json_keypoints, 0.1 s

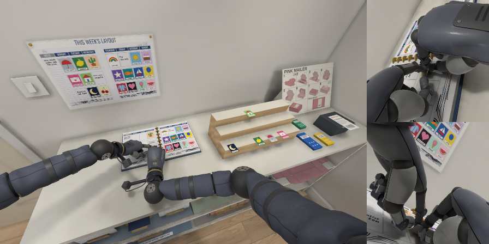R 571 66 33, 76 3 -64, 64 -11 76, 0, tips 15 41 124, 17 52 126, 6 45 62, -10 43 56, -22 41 51. L 559 130 8, 6 -6 -100, -73 68 -8, 0, tips 33 -78 94, 32 -120 116, 6 -41 64, -10 -37 59, -22 -38 54. Base. Head -9 42. Camera 131 -13 605, 73 -11 -67, -15 -99 0
{"right": {"points": [479.8, 62.0, 110.8, 565.0, 67.1, 25.9, 577.9, 64.8, 41.0], "thumb": [15.4, 41.2, 124.0], "index": [16.5, 51.7, 125.5], "middle": [6.2, 45.3, 62.3], "ring": [-9.9, 43.0, 55.7], "little": [-21.7, 41.4, 51.1]}, "left": {"points": [552.4, 137.6, 127.2, 551.7, 137.2, 6.8, 566.3, 123.6, 8.4], "thumb": [32.7, -77.9, 94.4], "index": [32.0, -120.3, 116.0], "middle": [5.7, -40.6, 64.0], "ring": [-9.7, -37.3, 58.7], "little": [-22.2, -38.0, 54.3]}, "base": [0.0, 0.0, 0.000], "head": [-0.155, 0.735]}

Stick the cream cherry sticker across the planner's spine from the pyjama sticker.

{"right": {"points": [480.7, 62.2, 110.9, 565.8, 67.3, 25.8, 578.7, 65.1, 40.9], "thumb": [17.4, 47.7, 122.0], "index": [18.1, 45.2, 123.5], "middle": [6.2, 45.3, 62.2], "ring": [-10.1, 42.5, 55.9], "little": [-21.1, 40.8, 51.9]}, "left": {"points": [554.8, 137.2, 117.7, 550.7, 141.0, -2.6, 565.4, 127.5, -1.8], "thumb": [32.5, -77.7, 94.7], "index": [27.0, -106.7, 122.1], "middle": [5.7, -40.6, 63.9], "ring": [-9.7, -37.3, 58.6], "little": [-21.9, -37.5, 54.8]}}
